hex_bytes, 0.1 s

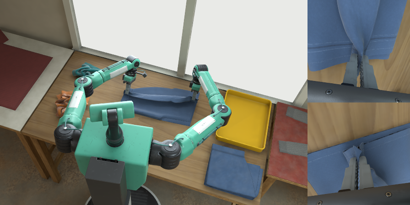R 314 1718 1299, -10 95 -30, -31 -32 -89, 4. L -119 1729 1346, -17 86 -48, -29 -51 -81, 6. Base. Camera 1780, 3 81 59, 100 -3 0

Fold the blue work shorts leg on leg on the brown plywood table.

8048A57958387FC7FEFFF80085C7E185A7FC7FCF0E800800800
